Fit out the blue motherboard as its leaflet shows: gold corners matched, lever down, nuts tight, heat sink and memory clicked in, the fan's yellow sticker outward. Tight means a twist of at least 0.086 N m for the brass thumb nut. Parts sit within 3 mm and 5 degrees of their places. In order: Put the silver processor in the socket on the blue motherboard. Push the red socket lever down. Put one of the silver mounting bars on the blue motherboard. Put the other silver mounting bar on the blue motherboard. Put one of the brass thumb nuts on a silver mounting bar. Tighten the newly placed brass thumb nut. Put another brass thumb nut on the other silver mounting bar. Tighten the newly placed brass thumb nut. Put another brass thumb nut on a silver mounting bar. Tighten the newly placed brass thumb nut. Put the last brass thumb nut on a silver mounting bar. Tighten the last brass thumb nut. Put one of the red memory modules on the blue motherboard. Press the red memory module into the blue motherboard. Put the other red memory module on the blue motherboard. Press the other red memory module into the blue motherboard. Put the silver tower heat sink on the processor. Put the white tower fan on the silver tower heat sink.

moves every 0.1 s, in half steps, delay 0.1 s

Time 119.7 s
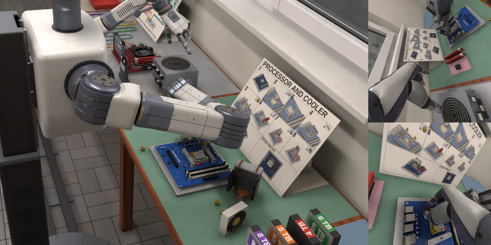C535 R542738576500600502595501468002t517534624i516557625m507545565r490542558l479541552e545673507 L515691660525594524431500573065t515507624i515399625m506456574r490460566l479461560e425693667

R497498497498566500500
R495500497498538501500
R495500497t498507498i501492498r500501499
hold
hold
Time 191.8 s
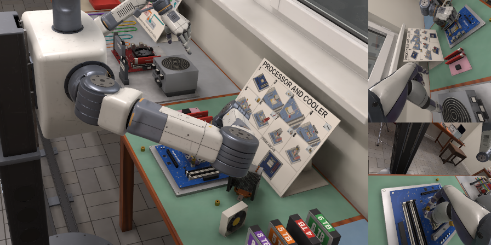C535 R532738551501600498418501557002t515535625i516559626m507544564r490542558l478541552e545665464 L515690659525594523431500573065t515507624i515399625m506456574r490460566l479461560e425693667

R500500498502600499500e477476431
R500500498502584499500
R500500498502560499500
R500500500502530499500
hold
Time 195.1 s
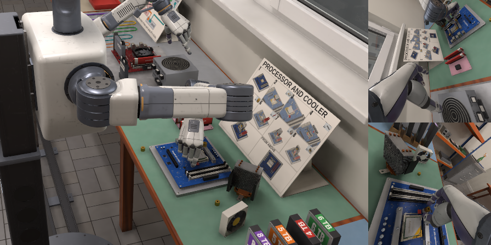C535 R532738551500600499513499401012t515528624i515566625m506543574r490540566l479539559e548653509 L515690660525594523431500573065t515507624i515399625m506456574r490460566l479461560e426694667

R500500498500390500500e500472502
R500498500500392500500
R500500500500390500500
R500500500500392500500
R500500500500390500500
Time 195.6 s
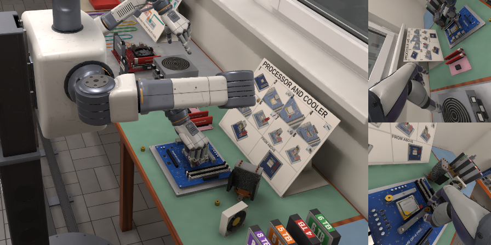C535 R532738551500600499591500458012t515528624i515566625m506543574r490540566l479539559e548643506 L515690659525594523431500573065t515507624i515399625m506456574r490460566l479461560e425693667

R498500500500392500500e511486418
R498500500500402500500e513522384
R500500498500422500500e506540380
R502500499502442500500e500530397
R502500500502458500500e495522423
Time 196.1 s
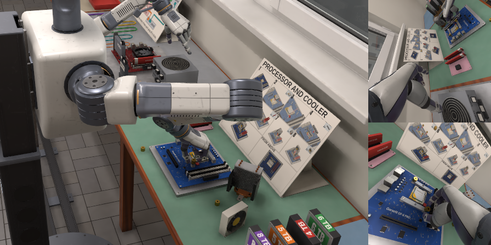C535 R532738551501600499591500541012t515528624i515566625m506543574r490540566l479539559e550646483 L515690659525594523431500573065t515507624i515399625m506456574r490460566l479461560e425693667

R501500502502474500500e494514455
hold
hold
hold
hold
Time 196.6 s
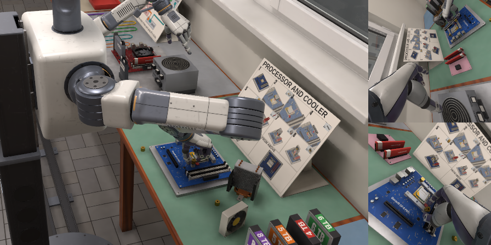C535 R532738551500600500584500555012t515528624i515566625m506543574r490540566l479539559e549648477 L515690659525594523431500573065t515507624i515399625m506456574r490460566l479461560e425693667

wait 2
Rt500504500i500496500
hold
Ri500496500
Rt499503500i500495500
Rt499503500
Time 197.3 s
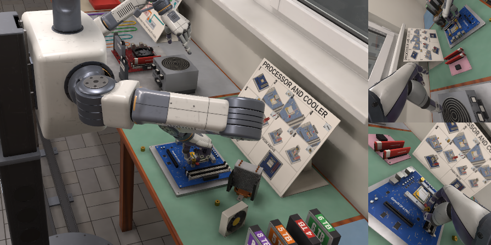C535 R532738551500600500584500555006t515532624i515562625m506543574r490540566l479539559e549648477 L515690659525594523431500573065t515507624i515399625m506456574r490460566l479461560e425693667

Rt500499500i501495500
Rt500501500i500498500
Rt501506498i501494498m500500498r500500499l500500499
R500500498500504500500t501508498i501494497m500500497r500500497l500500497
R500500498500524500500t500509498i501493498m500500497l501500497
R500500500500550500500t500508498i501493498m500500497r500500497
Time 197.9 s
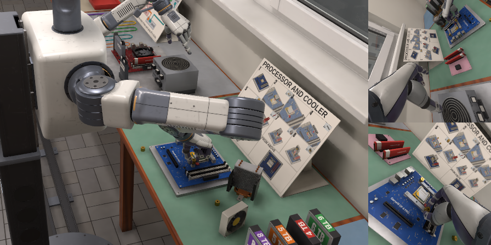C535 R532738551500600500585500552003t516533624i516559625m506543572r490540564l479539558e549649478 L515690659525594523431500573065t515507624i515399625m506456574r490460566l479461560e425693667

R500500502500578500500m500500497r500500497l501501498
R500500500500596500500m500500497l500500498
R500500500498604500500t502507498m500500497r500500497l500500498
R500500500498604500500m500500497l500500498e495524583
R500500500498604500500e495478589
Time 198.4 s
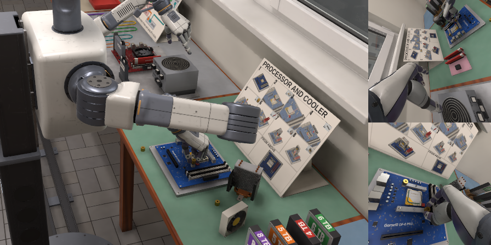C535 R532738551500600500597500477002t514534624i516558625m507544568r490540560l479540554e550660495 L515690659525594523431500573065t515507624i515399625m506456574r490460566l479461560e425693667

R500500500499604498500m500501498r500501498l500501498e492458586
R500500500499604498500e490464568
R500500500500606500500e492482543
R500500500500604500500t503507498m500500499r499502499l500501500e498488518
R500500500500606500500
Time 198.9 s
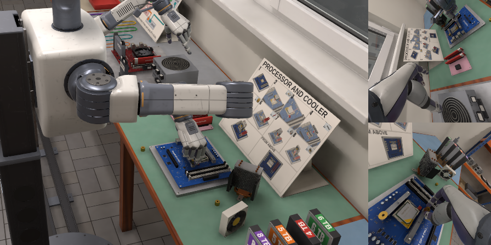C535 R532738551501600499539499408003t514534624i516558625m507545565r490541558l479541552e548653509 L515690659525594523431500573065t515507624i515399625m506456574r490460566l479461560e425694667

R501498502500604500500
R502500500502604500500
R500500500502606500500
R500500500502604500500e505518452
R502500500500602500500
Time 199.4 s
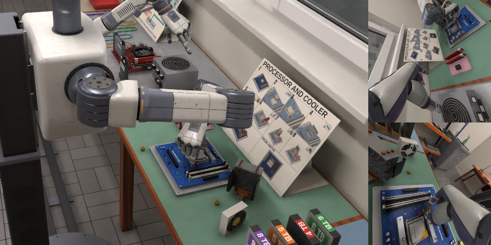C535 R532738551500600499447500415003t515534624i516559625m507545565r490542557l478542552e549659500 L515690659525594523431500573065t515507624i515399625m506456574r490460566l479461560e425694667

R502500500500602498500
R500500500502606499500e500522414
R500500500502606499500
R502500499502604500500
R500500500502604500500
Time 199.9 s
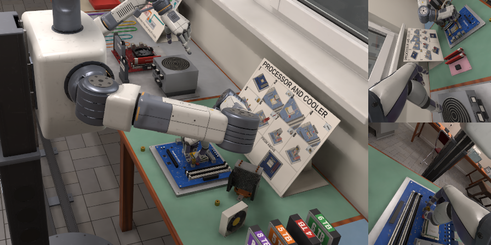C535 R532738551501600499400501493003t515534624i516559626m507545565r490542557l478542552e549663480 L515690659525594523431500573065t515507624i515399625m506456574r490460566l479461560e425693667

R500500500500604498500
R500500498500604498500
R500500498502602499500
R500500498502596499500
R500500498500580498500e486470456
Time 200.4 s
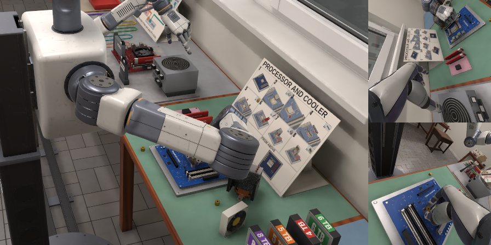C535 R532738551500600499436501577003t515534624i516559626m507545565r490542557l478542552e543660458 L515690659525594523431500573065t515507624i515399625m506456574r490460566l479461560e425693667

R500500500500564498500
R500500500502536500500
hold
hold
hold
